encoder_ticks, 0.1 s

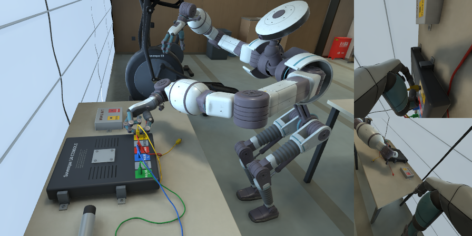R joints 126 82 -57 118 -80 81 -171, 603 -383 289, 0 0 -100, 87 50 0, 119, tips 21 -14 152, 30 130 154, 6 130 154. L joints 128 34 -100 97 22 -101 39, 893 243 90, 13 85 -51, -99 8 -12, 1, tips 25 -42 133, 29 -72 136, 9 -56 79. Torso joints 270. Base. Camera 947 1106 635, -22 -85 -48, -97 22 5
3482,2982,1397,3394,1139,2974,106,119,21,-14,152,30,130,154,6,130,154,3502,2431,912,3150,2296,901,2494,1,25,-42,133,29,-72,136,9,-56,79,270,0,0,2048

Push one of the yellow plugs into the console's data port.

3482,2982,1397,3394,1139,2974,106,119,21,-14,152,30,130,154,6,130,155,3500,2432,910,3150,2294,902,2494,0,30,-61,125,30,-54,124,9,-55,79,270,0,0,2048
